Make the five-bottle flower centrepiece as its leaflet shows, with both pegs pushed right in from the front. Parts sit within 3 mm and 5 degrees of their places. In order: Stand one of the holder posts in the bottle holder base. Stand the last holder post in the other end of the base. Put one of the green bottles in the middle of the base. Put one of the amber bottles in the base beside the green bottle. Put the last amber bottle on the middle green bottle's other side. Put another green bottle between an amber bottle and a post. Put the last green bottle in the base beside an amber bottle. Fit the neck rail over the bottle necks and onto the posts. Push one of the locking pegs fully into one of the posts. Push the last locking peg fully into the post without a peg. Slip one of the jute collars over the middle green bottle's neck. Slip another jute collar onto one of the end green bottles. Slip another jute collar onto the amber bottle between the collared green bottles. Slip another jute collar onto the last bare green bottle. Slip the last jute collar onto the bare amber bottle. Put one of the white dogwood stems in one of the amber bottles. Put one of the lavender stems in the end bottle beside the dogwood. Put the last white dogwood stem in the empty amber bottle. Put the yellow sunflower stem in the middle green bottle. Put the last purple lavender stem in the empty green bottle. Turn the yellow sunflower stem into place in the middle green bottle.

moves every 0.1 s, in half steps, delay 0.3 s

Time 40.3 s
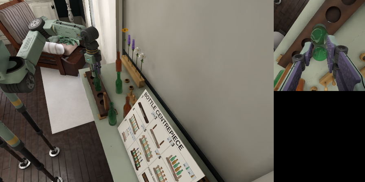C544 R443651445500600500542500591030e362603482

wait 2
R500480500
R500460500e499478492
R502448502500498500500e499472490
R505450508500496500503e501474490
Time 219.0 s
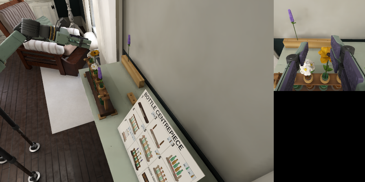C544 R437602451583541538542499409042e332610490

R556532588500500498500
R558532588
R560534590
R560534590498500498500
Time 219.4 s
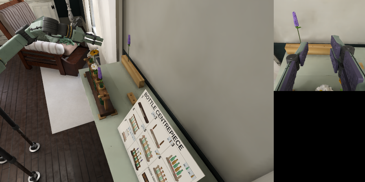C544 R450608469583541538542498409042e330618493

R558532588
R558534590
R558534588
R556536584
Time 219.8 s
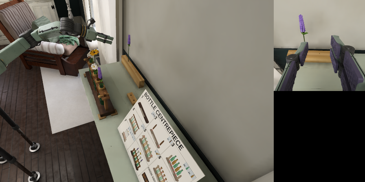C544 R462614488583541538543497410042e333625493

R551538575
R540540557500500498500
R528542532
R523534514
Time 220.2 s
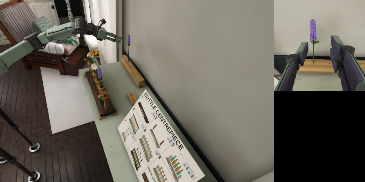C544 R474621507583542537543497410042e339629491

R527520510
R523508511
hold
R502500502
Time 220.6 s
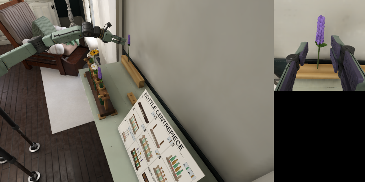C544 R480628513583541537542496409042e343633490

hold
hold
R516500505
R533500512
R541500513
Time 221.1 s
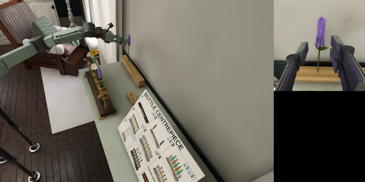C544 R483629515583541537542496410042e346633489

R537500514
R527498512
R519498509500500498470
R510498505
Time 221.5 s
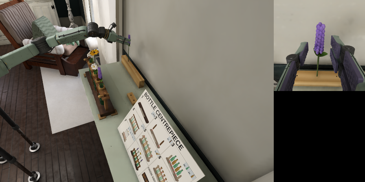C544 R488630517583541537542496409042e351632486

R506500504
hold
hold
hold
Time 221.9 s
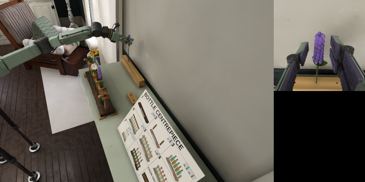C544 R493629519584541537542496409038e356631483

hold
hold
hold
R500480500502500502490
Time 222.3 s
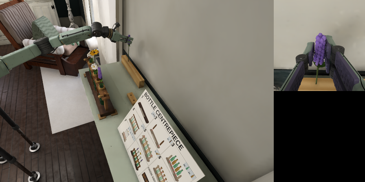C544 R493629519584540537542496409018e356631483

R500458500
R500440498e507458491
R498438498500500500500
R498434500
R494438496
